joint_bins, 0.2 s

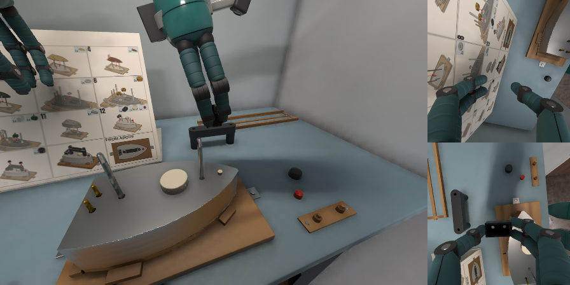R joints 120 34 -100 98 -73 81 76, 418 -38 150, 3 -25 -97, -99 -10 0, 38, tips 0 -28 145, 12 27 146, -12 27 146. L joints 106 71 -88 101 -75 83 -109, 476 242 191, 0 1 -100, -93 -36 -1, 40, tips 0 30 146, 12 -27 146, -12 -28 147. Torso joints 472. Base. Head -8 32. Camera 196 -12 225, 84 -12 -53, -14 -99 0

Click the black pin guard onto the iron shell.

136 107 138 122 137 134 140 48 128 128 128 128 128 128 128 128 128 128 128 128 128 128 128 128 82 128 128 128 128 128 128 128 128 128 128 128 128 128 128 128
